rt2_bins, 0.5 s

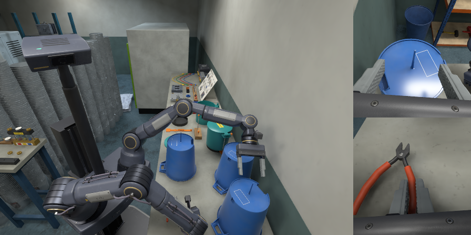R 424 113 35, -55 47 -69, 65 76 0, 11. L 673 263 320, 34 -71 -61, -90 -43 0, 80. Base. Camera 650 -318 908, -43 72 -54, 86 52 0

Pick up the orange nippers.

0 145 139 167 143 123 63 255 128 128 128 128 128 128 70 128 128 128
